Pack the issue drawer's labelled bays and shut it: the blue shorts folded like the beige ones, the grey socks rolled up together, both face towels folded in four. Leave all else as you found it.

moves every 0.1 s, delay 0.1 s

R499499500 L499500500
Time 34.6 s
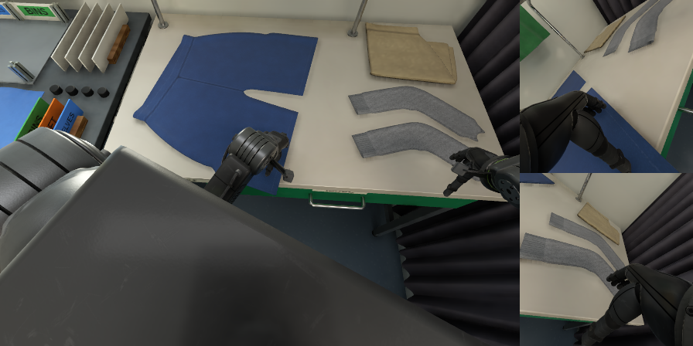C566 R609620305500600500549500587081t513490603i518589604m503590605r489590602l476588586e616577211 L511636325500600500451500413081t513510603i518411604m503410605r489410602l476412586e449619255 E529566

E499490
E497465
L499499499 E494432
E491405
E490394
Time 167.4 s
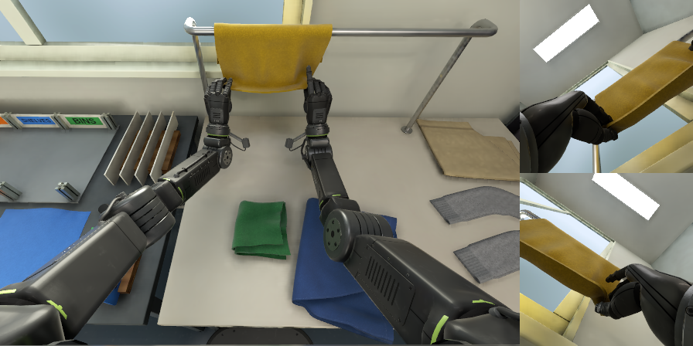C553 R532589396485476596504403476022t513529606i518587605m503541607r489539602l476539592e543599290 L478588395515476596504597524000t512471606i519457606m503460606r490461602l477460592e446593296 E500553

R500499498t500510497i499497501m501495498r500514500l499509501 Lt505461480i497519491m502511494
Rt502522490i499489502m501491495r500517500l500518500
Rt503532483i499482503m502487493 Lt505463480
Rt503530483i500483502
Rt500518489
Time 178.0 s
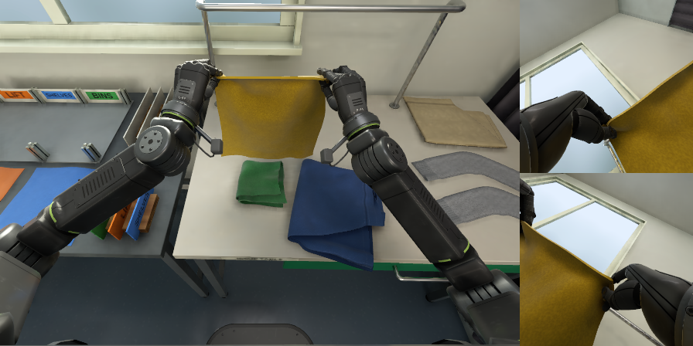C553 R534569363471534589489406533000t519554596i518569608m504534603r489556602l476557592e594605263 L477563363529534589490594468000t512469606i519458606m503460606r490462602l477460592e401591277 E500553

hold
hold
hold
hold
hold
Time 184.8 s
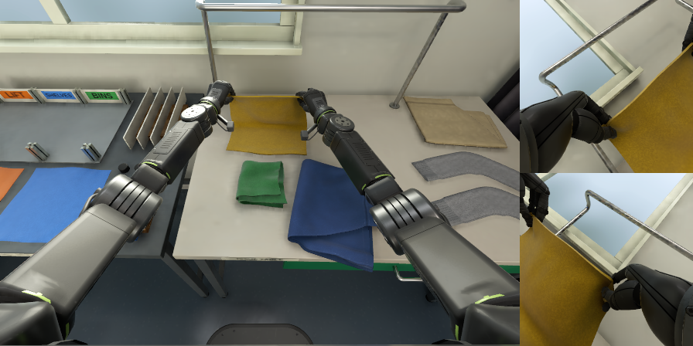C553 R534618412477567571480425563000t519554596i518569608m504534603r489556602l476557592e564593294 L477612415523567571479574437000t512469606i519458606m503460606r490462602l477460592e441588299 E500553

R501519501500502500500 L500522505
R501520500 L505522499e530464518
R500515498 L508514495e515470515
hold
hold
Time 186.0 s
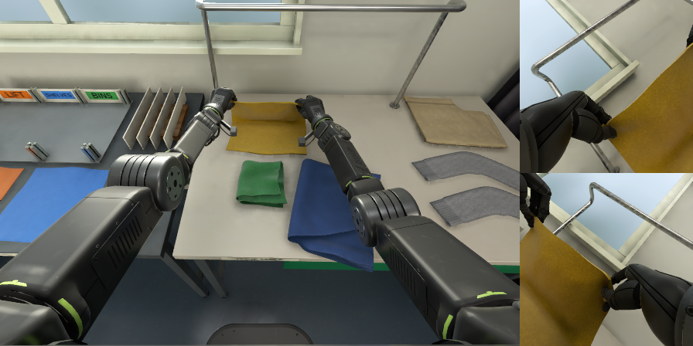C553 R534625413478567571481425564000t519554596i517569608m504534603r489556602l476557592e555592296 L478619417522567571480574436000t512468606i519458606m503460607r490462602l477460592e454577305 E500553

hold
hold
R500498497
R500499496 L498499496e499505498
R500502490 L497503491e496531485
R501506484499500500500 L499508484499500500500
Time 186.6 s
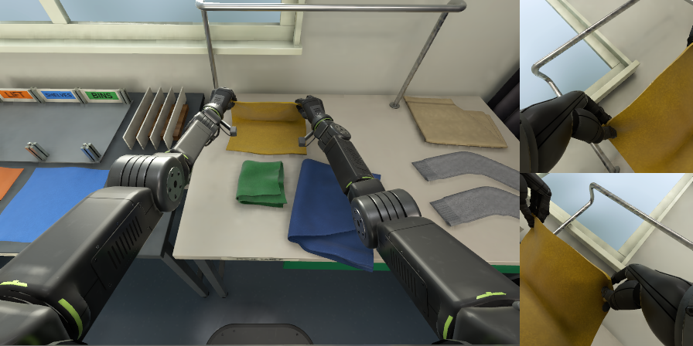C553 R534625412479567571481425564000t519554596i517569608m504534603r489556602l476557592e555592295 L477619417522567571480574436000t512468606i519458606m503460607r490462602l477460592e454577304 E500553

R500510478 L501512479
R500512476499500499500 L503514477
R500514476499500500500 L502516478499500500500
R500515478499500500500 L501516479
R500515479498500500500 L500517481
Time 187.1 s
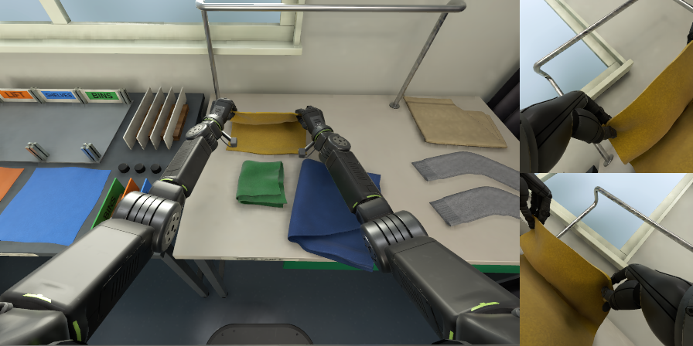C553 R534630404479568570481427565000t519554596i517569608m504534603r489556602l476557592e560601288 L477626411522568570480573435000t512468606i519458606m503460607r490462602l477460592e450594295 E500553

R499515480 L499517482499500500500
R500516480498500499500 L499517483
R500518480 L499517484498500501500
R500518481 L500517485
R500518483498500500500 L500517486498500501500
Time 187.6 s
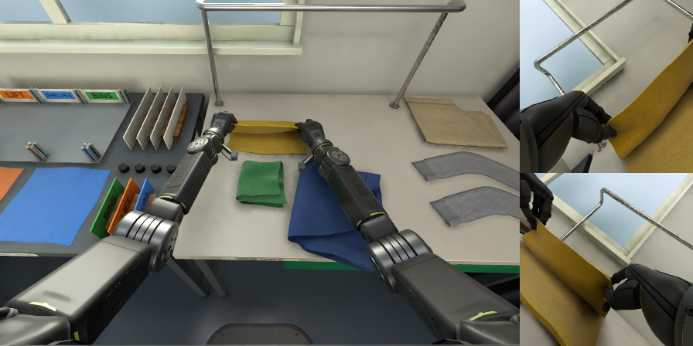C553 R534638397480570569480428567000t519554596i517569608m504534603r489556602l476557592e564606281 L477633404521570569480572433000t512468606i519458606m503460607r490462602l477460592e448601289 E500553

R500512488 L500511490
R500507493 L499506494
hold
hold
hold
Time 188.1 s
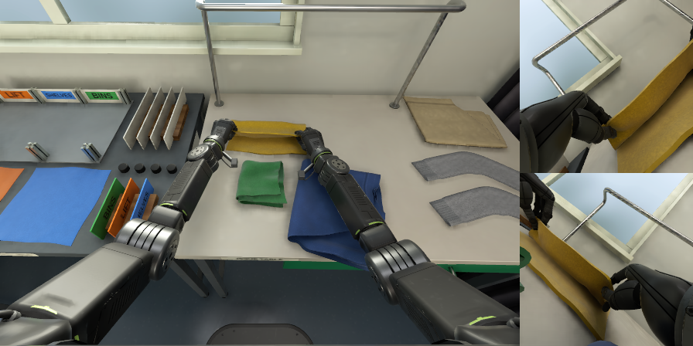C553 R534642393480571568480430568000t519554596i517569608m504534603r489556602l476557592e563609277 L477638401521571568479571432000t512468606i519458606m503460607r490462602l477460592e448603286 E500553

R500498498
hold
hold
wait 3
R500499500
hold
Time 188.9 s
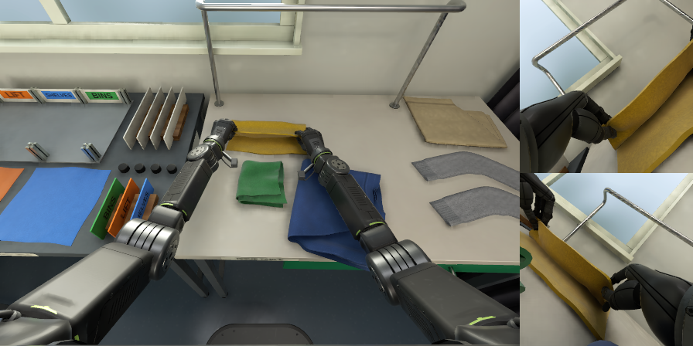C553 R534642393480571568480430568000t519554596i517569608m504534603r489556602l476557592e563609277 L477638402521571568479571432000t512468606i519458606m503460607r490462602l477460592e448603286 E500553

R500499500
hold
hold
R500498499t497508495i500496500 L500499498t505464481
R500497499t496498500i500495499m500503500r500501500l500501500 L500500498499500500500t503475488i498510495m501503496r499494501l498495501
R500495499499499499500t494479507i500494499m499514502r500504500l500504500 L500500497t501497497i499494500m500489499r499486501l498485501
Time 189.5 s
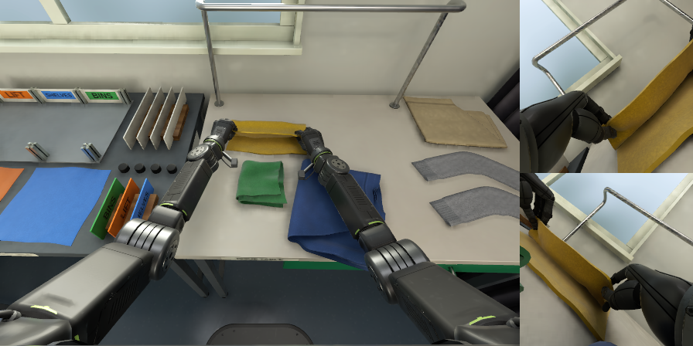C553 R534642393480571568480430568000t519554596i517569608m504534603r489556602l476557592e563609278 L477638401521571568479571432000t512468606i519458606m503460607r490462602l477460592e448603286 E500553

R500495499t493465508i501494497m499526502r500506500l500506500 L500500497498500500500t500514499i499484500m500480499r500479501l499479501
R500495499498500499500t494466507i501496498m500525503 L500500496498500501500t500518500i499484500r500485500l501484500
R500496499498500500500t496475503i500497498m501518500 L500500496498500501500t500517500i499485498m500485499r501493499
R499496499497500499500t499491501m502513500 L499500495497501501500t500507500i499491498m501489499r501495499l502495499
R500497499497500499500t500498500m501510500 L500500494497501501500t500501500i499494498m501492499l501497499
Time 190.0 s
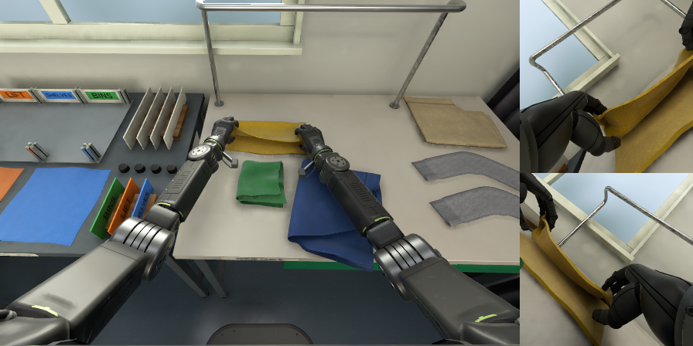C553 R534641393480573566479431570033t512517605i518564605m503559604r489562602l476563592e567607279 L478638401520573566479569431033t513483604i518437605m503439604r489442602l476439593e445603286 E500553

R499497498496500499500i499495499m501509501 L500499494496501501500i499498499m501495500r500497500
R499497496495500499500i499493499 L501500491495500501500i499501500
R499496493493499498500i499492499 L501499490493500502500i499503500m500500501
R501498490491499497500i498492499 L500502486491500502500i499504500
R502500488491500497500i498491499m501505502 L498503484491500503500i499505500m501501502
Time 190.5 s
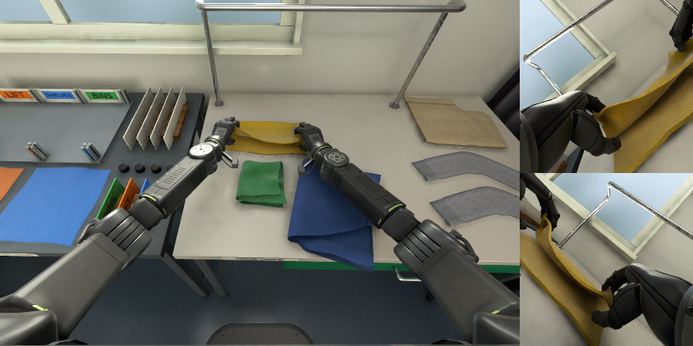C553 R534640392482577561478436574035t513517604i519564605m504564604r489562602l476563592e576601283 L478638398519577561477564426037t513483604i518433604m503434604r490438602l477436592e435600288 E500553

R502501486491500497500 L498504483491500502500i499505500m501501502
R501498485493500498500i498492499m500504502 L498501482493500502500i499505500m501501501
R500495484494500498500m500504502 L499498481494501502500i499505500m500502500
R500491484m500504502e518480504 L499494481m500502500e478485503
R500487484497500499500m501502501e518479504 L498490481497501501500i500500501e478480505
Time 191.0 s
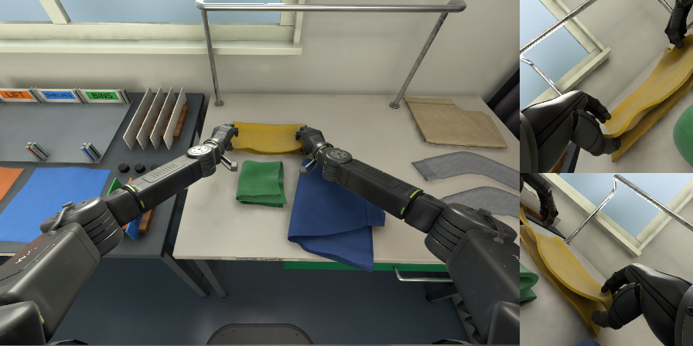C553 R534639386485584553476445580033t513517604i518560605m503565606r489562602l476563592e586592286 L477639391516584552475555420032t513483604i517440605m504437606r490438602l477436592e423593291 E500553

R501482487499499500500e518480502 L496486483500499499500i501498501m500501500e478483502
R502477489501498501500i500500499m501499500e517483500 L495480485503498498500
R503471491504496502500i500501500m500498500e518484498 L495473488508497497500
R504467493506495502500i500502500m500497499e518482498 L495468490512496497500
R503474495i500503501m500497499 L496475493510496497500
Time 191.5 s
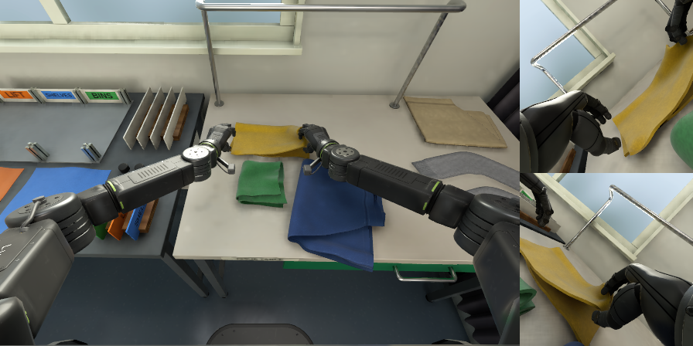C553 R535631382483583553474444579032t513517604i517556604m504565606r489562602l476563592e594584286 L476632385516581556478558422032t513483604i518438606m504438606r490438602l477436592e414588290 E500553

R501485497i500504501m500496499 L497485496
Ri500505501 L498494498503499499500
Ri500505501m500496499 L499498499
Ri500505501m500496499
Ri500505501
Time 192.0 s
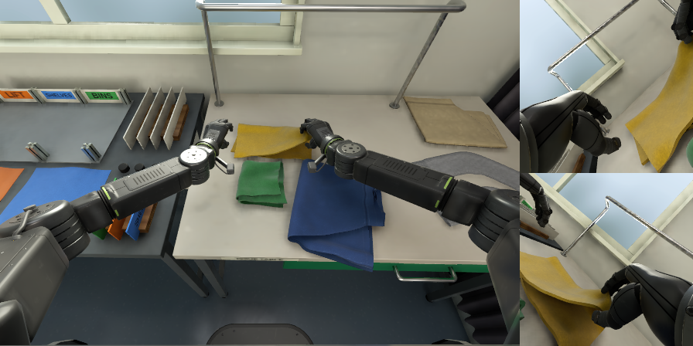C553 R535626381481581555473442577032t513517604i517559605m503564606r489562602l476563592e598580286 L475627384516577562482564426032t513483604i518438606m504438606r490438602l477436592e412590287 E500553

Ri501505500m501496499
Rm501496499
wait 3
Ri499500500
R500500499m500500499
R503504500i499499501
R507510501m500501500
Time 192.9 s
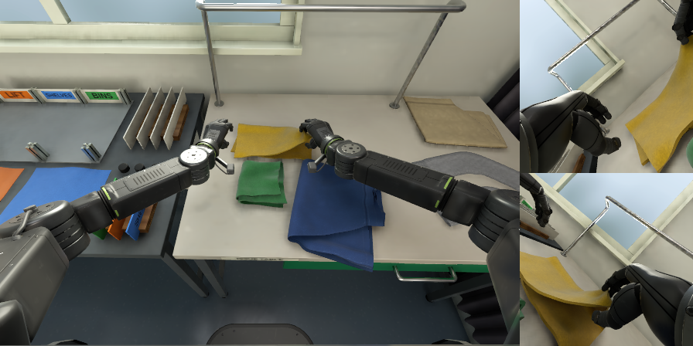C553 R535626381481581555473442576032t513517604i518564605m504560604r489562602l476563592e598580286 L475627384516577562482564426032t513483604i518438606m504438606r490438602l477436592e412590287 E500553

R510514502i500498500
R511516502
R511516502m500502501
R511516502i499498500
R511516502 L500499499
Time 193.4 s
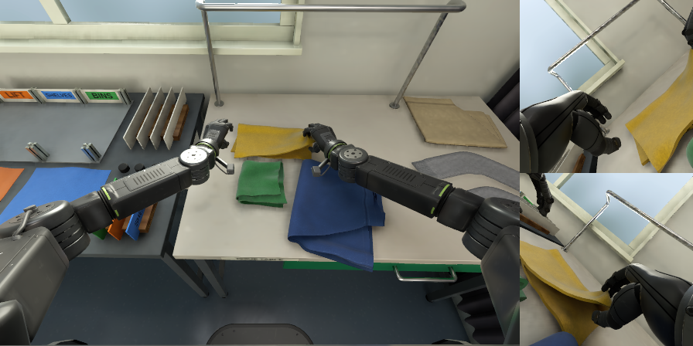C553 R539632383481581555473442577032t513517604i518563606m503560605r489562602l476563592e597584284 L475627384516577562482564426032t513483604i518438606m504438606r490438602l477436592e411590287 E500553

R511516502i499497500m500502501
R508512501i500497499m500503501
hold
Ri500497499
hold
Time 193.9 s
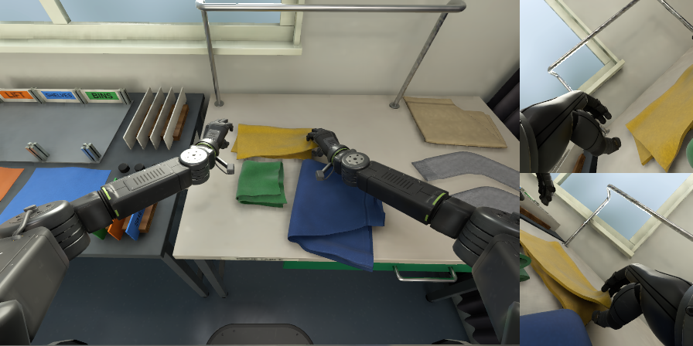C553 R543637383481581555473442577032t513517604i518562605m503561605r489562602l476563592e595588282 L475627384516577562482564426032t513483604i518438606m504438606r490438602l477436592e412590287 E500553

Rm500503501
hold
Rt503501500i500503500m500501500
Rt522512499i501513500m500509502r500504500l500501500
Rt540529489i502538492m500531501r499516501l498507499
Rt540545475i503546484m500548492r498534497l494519495
Rt519553464i503539480m501547484r497545487l492532486
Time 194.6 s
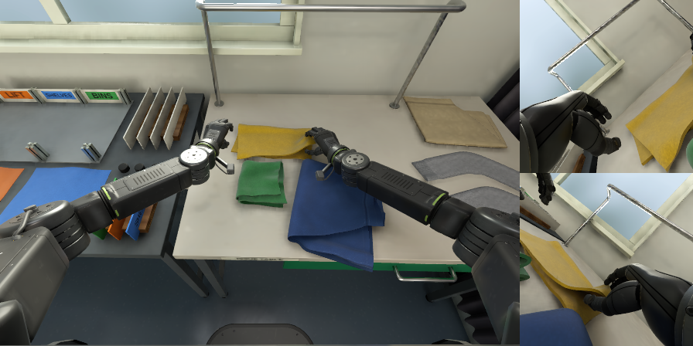C553 R543637383481581555473442576039t545534600i519588602m503584609r489573603l475568591e595588282 L475627384516577562482564426032t513483604i518438606m504438606r490438602l477436592e412590287 E500553

Rt494545467i502523484m501530484r497539483l493530483
Rt487526481i501511490r498524484l496518486
Rt491510492m500508492r499511490l498507493
Rt495504498i501502497m500506494l499503497
Ri501502497r500503496l500502498 L497495494502499500500
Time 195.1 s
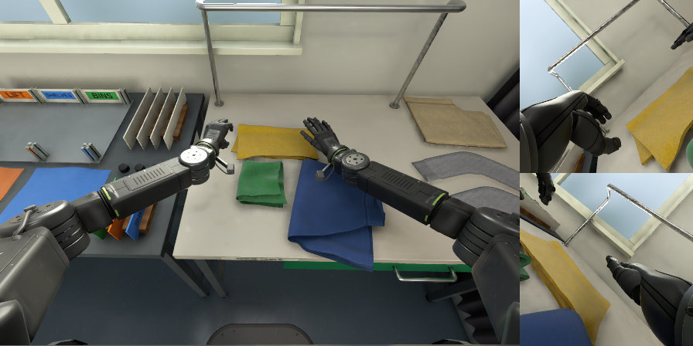C553 R543637384481581555473442576023t549586563i522618584m504625589r485619586l467602573e595588282 L475627384516577562482564426032t513483604i518438606m504438606r490438602l477436592e412590287 E500553

Rm500502498l500501499 L491486484507498499500
Rm500501499 L485477474512496498500
Rl500499500 L480471469515495497500
Rt501500500l500500499 L479470467516495496500
L478470468516495496500
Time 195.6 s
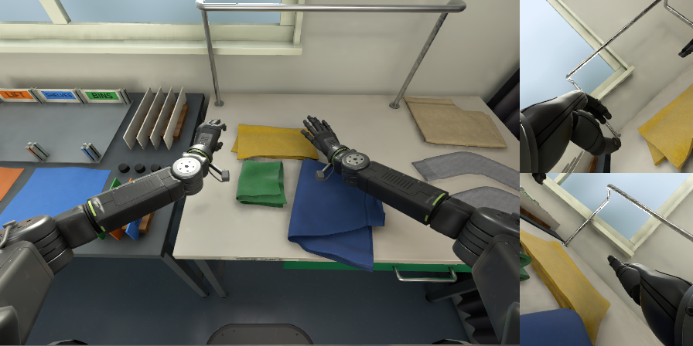C553 R543637384481581555473442576024t547587563i523619584m504629586r485619585l467602573e595588282 L470619376515568572486573434032t513483604i518438606m504438606r490438602l477436592e406592281 E500553

L477471469516495497500
Rt498501500 L476472469516495497500
Rt497501500 L475473469515496498500
L474473470515496498500
Rt499500500 L473474470515496498500
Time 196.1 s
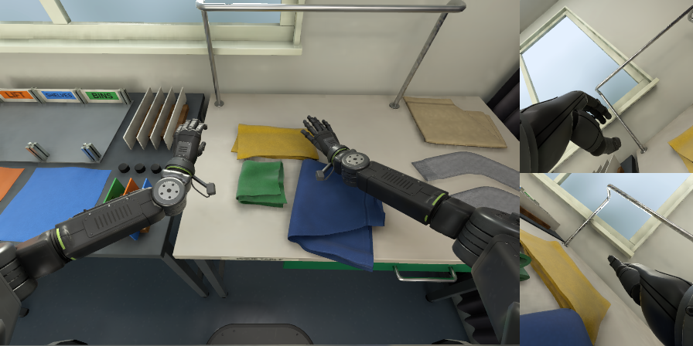C553 R543637384481581555473442576023t546588562i523619584m504629586r485619585l467603571e595588282 L460607364512550586493586450032t513483604i518438606m504438606r490438602l477436592e396592270 E500553

Rt501499500 L472474471515496498500
L470474472515496498500
L469475473515496499500
Rt501500500 L468475474515496499500
L467476475515497499500
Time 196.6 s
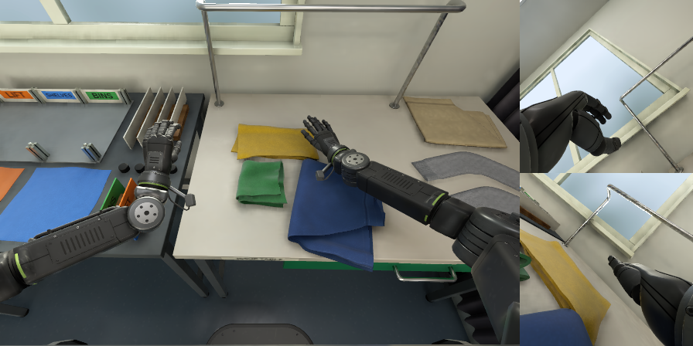C553 R543637384481581555473442576024t546587562i523619584m504629586r485619585l467603571e595588283 L448596353508532595498595469032t513483604i518438606m504438606r490438602l477436592e387588259 E500553

L466476476514497499500
L464476476514497499500
L463477477514497499500
L462478477514497499500
L461478478514497500500
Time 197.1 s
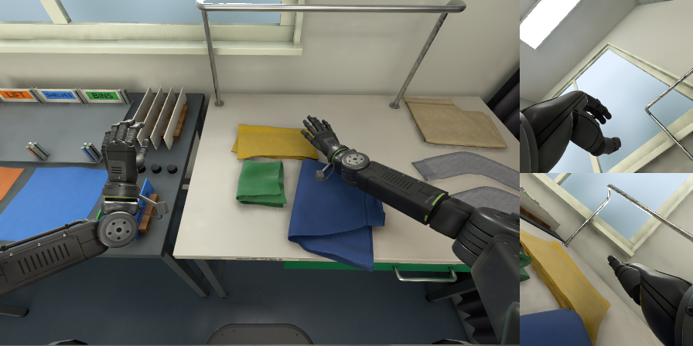C553 R543637384481581555473442576024t547587562i523619584m504629586r485619585l467603571e595588283 L433586344504513599500599487032t513483604i518438606m504438606r490438602l477436592e379579251 E500553

L460478479514497500500e488477482
L465482482511498500500e491482484
L478488489508498500500
L490494494504499500500
L497497498
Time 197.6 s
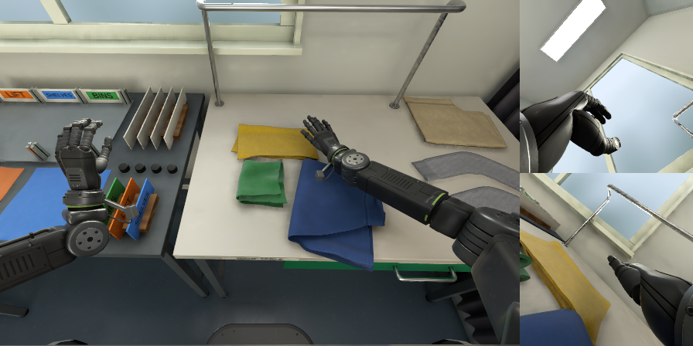C553 R543637384481581555473442576024t547587562i523619584m504629586r485619585l467603571e595588283 L420579337501497600500600503032t513483604i518438606m504438606r490438602l477436592e374570244 E500553

hold
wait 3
L501500500
hold
hold
L500500499
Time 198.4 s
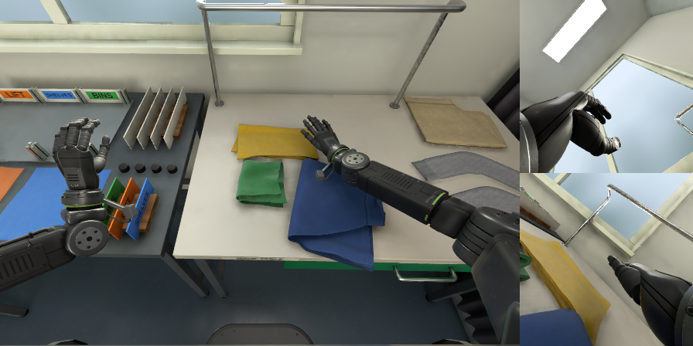C553 R543637384481581555473442576024t547587562i523619584m504629586r485619585l467603571e595588283 L419578337501497600500600503032t513483604i518438606m504438606r490438602l477436592e374570244 E500553

hold
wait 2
B503499500
B511496500
B523491500
B536487500
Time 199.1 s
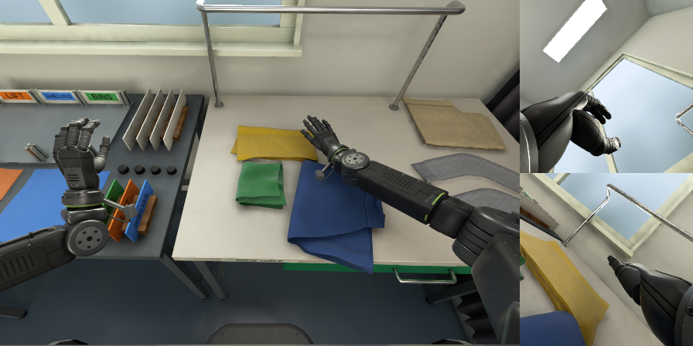C553 R543637385481581556473441576024t547587562i523619584m504629586r485619585l467603571e595588283 L419578338501496600501600504032t513483604i518438606m504438606r490438602l477436592e375570245 E500553

B545484500
B549482500
B548482500
B544484500
B537486500
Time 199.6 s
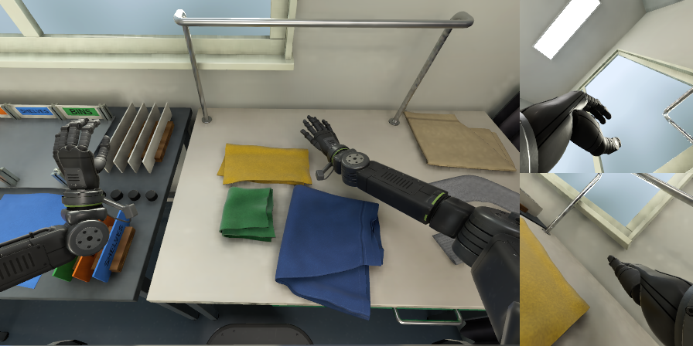C553 R543638383481581555473442577024t547587562i523619584m504629586r485619585l467603571e594588280 L419579337501497600500600503032t513483604i518438606m504438606r490438602l477436592e373570241 E500553

B526490500
B513495500
hold
hold
hold
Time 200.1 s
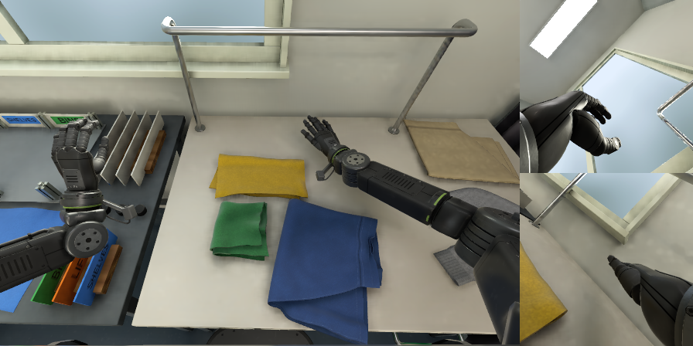C553 R543637383481581555473442576024t547587562i523619584m504629586r485619585l467603571e595588282 L419578336501497600500600503032t513483604i518438606m504438606r490438602l477436592e374569243 E500553

hold
hold
hold
hold
hold
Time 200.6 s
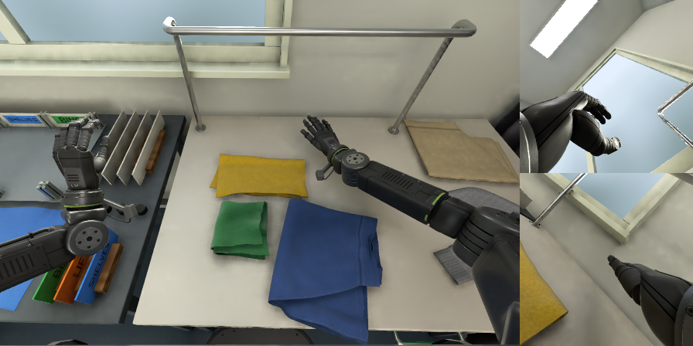C553 R543637384481581555473442577024t547587562i523619584m504629586r485619585l467603571e595588283 L419579337501497600500600503032t513483604i518438606m504438606r490438602l477436592e374570244 E500553

R495498499500498501500
R479494498501492502500
R452486495503483504500
R422478487503471505500
R395473474502460504500
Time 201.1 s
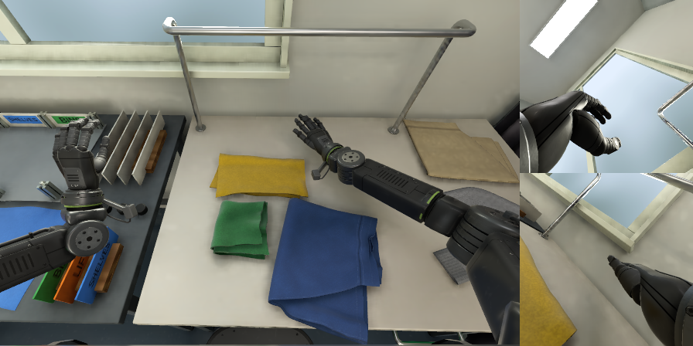C553 R533635383472580554466439572024t547587562i523619584m504629586r485619585l467603571e593589284 L419579337501497600500600503032t513483604i518438606m504438606r490438602l477436592e374570244 E500553

R381472459499451501500e460503523
R379477443496446494500e452505523
R392487434492447485500e446504522
R413496432490452475500e443501521
R437501439490461467500e444497519
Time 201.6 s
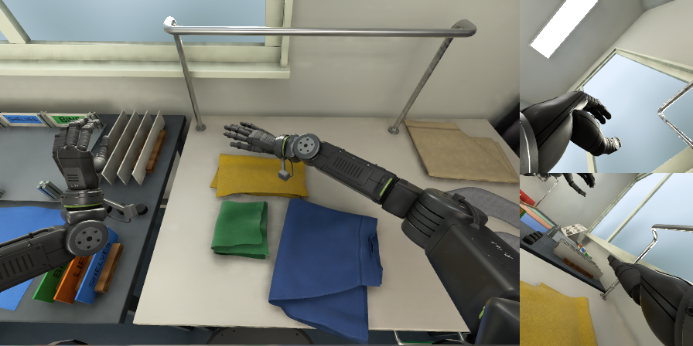C553 R485626363450584521424446535024t547587562i523619584m504629586r485619585l467603571e578590293 L419579337501497600500600503032t513483604i518438606m504438606r490438602l477436592e374570244 E500553

R459503451491472463500e447494516
R477502466494482464500e453493512
R489500478496491468500e461493509
R496498487498496476500e471494506
Re482496503
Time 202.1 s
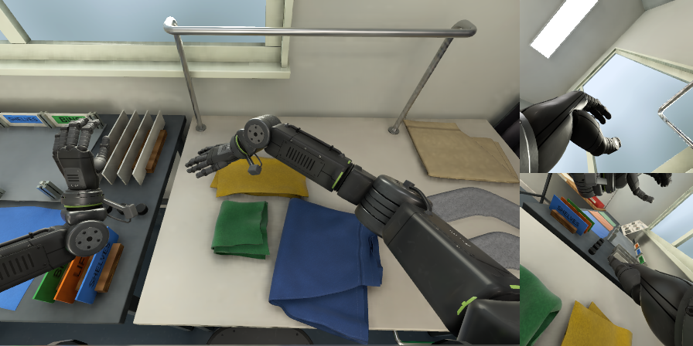C553 R472628346491600500401491508024t547587562i523619584m504629586r485619585l467603571e558588299 L419579337501497600501600503032t513483604i518438606m504438606r490438602l477436592e375570244 E500553

R500497497500499493500
hold
hold
hold
hold
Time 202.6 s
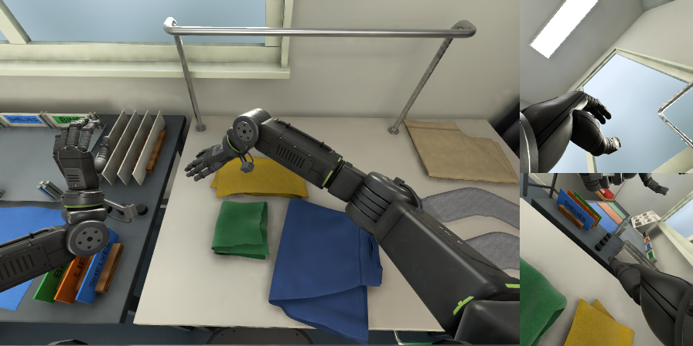C553 R472628345501600500400501507024t547587562i523619584m504629586r485619585l467603571e553587300 L419579337501497600500600503032t513483604i518438606m504438606r490438602l477436592e375570244 E500553

hold
R502500499
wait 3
Ri499499500
Rt509493504i498496504m500494506
Rt519472518i495488511m499464520r501482512l500495506
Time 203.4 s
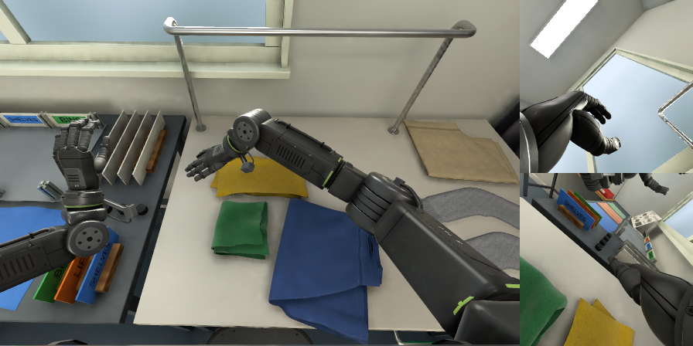C553 R472628345500600500400500507024t547587562i522618585m504629586r485619585l467603571e554587300 L419579337501497600500600503032t513483604i518438606m504438606r490438602l477436592e375570244 E500553

Rt512447532i493480514m500425508r503441513l505465517
Rt483428538i493478513m501420475r506419486l513436501
Rt451428525m502448460r505439456l514440476
Rt458453510i498492503l504466464
Rt472475499l504492478
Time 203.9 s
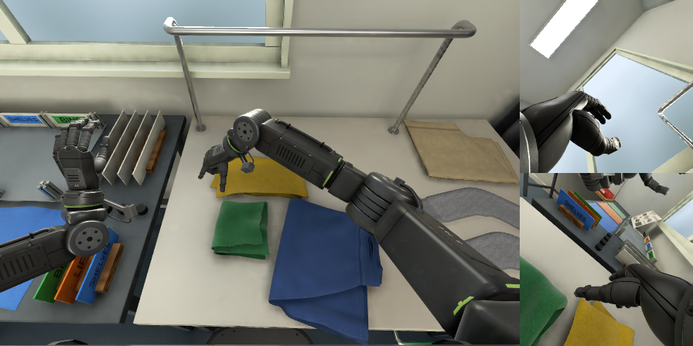C553 R472628345500600500400500507039t542514604i514592603m504539576r491537576l477541575e554587300 L419579337501497600500600503032t513483604i518438606m504438606r490438602l477436592e375570244 E500553

Rt488490497m500499495l503500491
Rm500500497l502500496
hold
Rl501500499
hold
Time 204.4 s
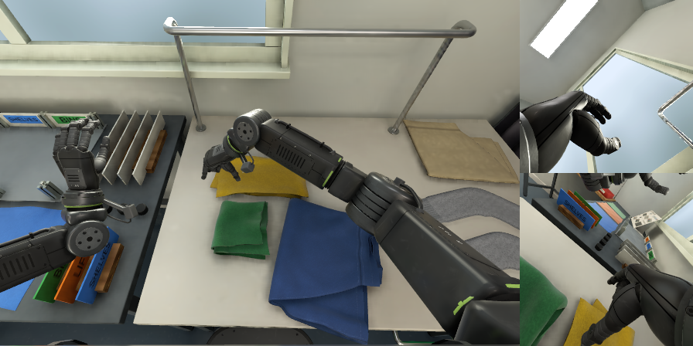C553 R472628345500600500400500507059t513489603i513585605m505536563r492534556l482532550e554587300 L419579337501497600500600503032t513483604i518438606m504438606r490438602l477436592e375570244 E500553

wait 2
R501502499t500509501i500497500
R500505499500499500500t500514501i500492500
R499508499t500516501i500490500
R499508499500498499500t500514501i500492499
R499508499501498499500t500513500i500491499
R499508499501498499500t500511500i500489500
